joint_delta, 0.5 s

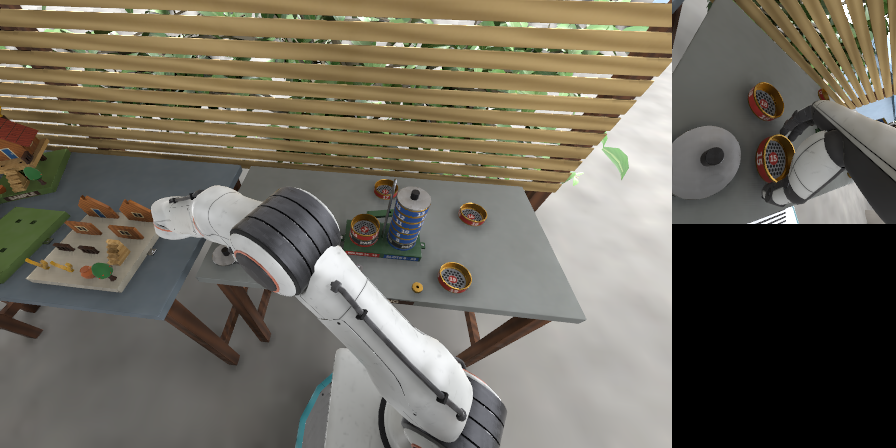R joints -63 44 80 -65 91 75, 445 461 37, -13 -24 -96, 88 -48 0, 99, tips 22 6 177, 34 126 178, 9 126 178, -14 57 93, -30 55 84. Torso joints 475. Base. Camera 17 169 736, 63 8 -77, 12 -99 0

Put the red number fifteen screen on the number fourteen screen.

R501506502503489511486t500506500i500491500m500495499r500500500l500501499 B500500500
